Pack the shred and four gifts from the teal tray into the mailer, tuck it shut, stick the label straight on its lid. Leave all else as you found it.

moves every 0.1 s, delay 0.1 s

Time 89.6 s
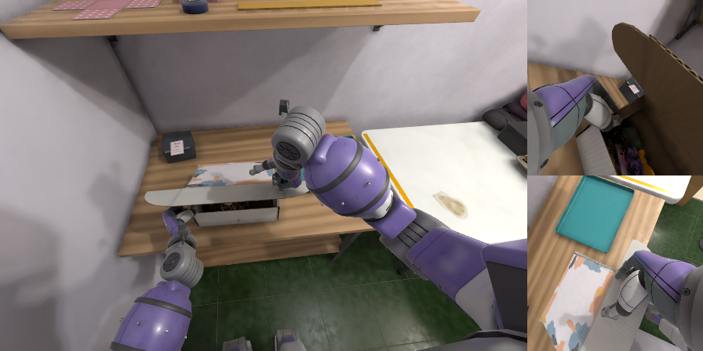C551 R501603333435572524575564513044t515506624i515587626m506544574r490540566e568589284 L444634333531532590595487472000t515461623i517443624m507455563r490457556e441604211 E491552

L498495489t500513501i499488501m500500502r500502505
L497494479t500519501i499482501m500501507r500503506
L498494467t500521501i499480501m500501504r500502507e494491469
R500505497500500499500i500501499 L499495458500500499500t499520501i499481501m500501507r500500505e496487461
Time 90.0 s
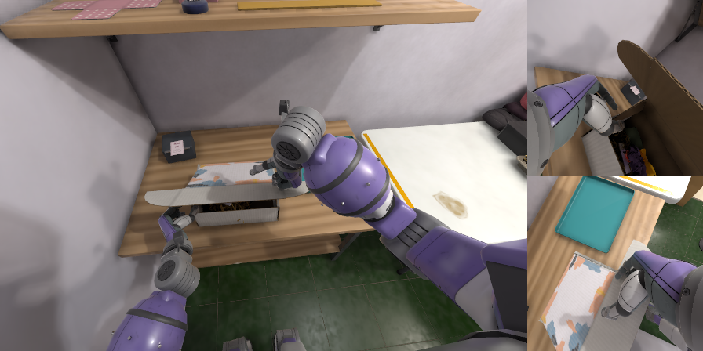C551 R501603333435572524575564513044t515506624i515587626m506544574r490540566e568589284 L444632326531532590595487472020t515477624i516428625m507456568r490460561e441603206 E491552

R501515491501500498500 L501497452498500499500t500513500m500500505r500500504e505483455
R501526487502500497500 L502498450497500499500t500507500m500500505e514480453
R501532485503500497500 L503499448496500499500
R500536486503500497500i500502500 L502499454494500498500i500500499
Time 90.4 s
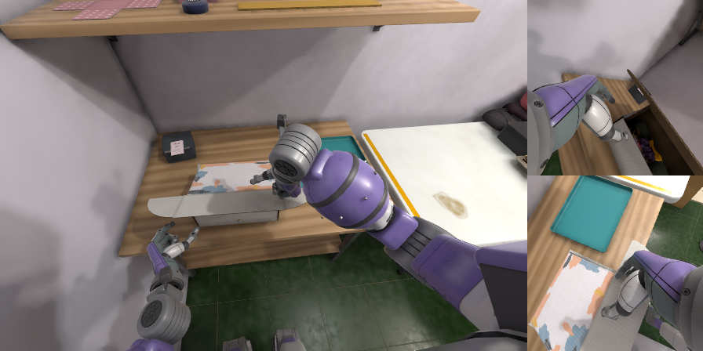C551 R502611329437573526578562514044t515506624i515587625m506544574r490540566e570590280 L444631306531535588595485472043t515493624i515413626m507457574r490460566e442596188 E491552

R500535489503500497500 L498493470492500498500
R499534492502500496500e505504487 L497493485492501498500
R499530494502500497500i500501501 L499497495495501498500
R500521496502500498500 L498498503496500499500
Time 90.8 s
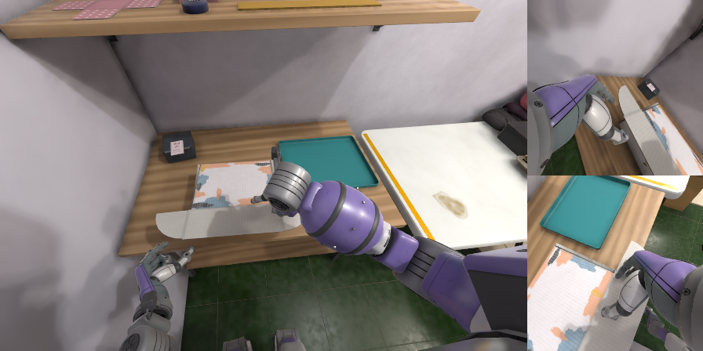C551 R501626325441575529580557516045t515506624i515588625m506544574r490540566e572594273 L444629295533543584594480473044t515494624i515413625m507457574r490460566e438588177 E491552

R502509497501500498500 L496494511493500498500
R509499499 L493491518489501497500
R520498498500500498500 L492494521486501496500
R530500497500500497500i500499500 L491497521483501496500e468511540
